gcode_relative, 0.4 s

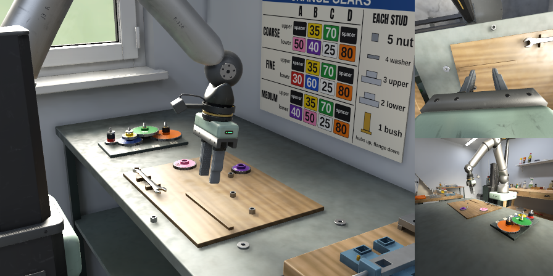R -23 -409 103, 0 15 -99, 100 -4 0, 38. Base. Camera -875 54 506, 84 -45 -32, -48 -88 -1

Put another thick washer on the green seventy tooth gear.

G91 G1 X-94.8 Y1.2 Z-14.7 A-5.3 B0.0 C0.0 S38.2
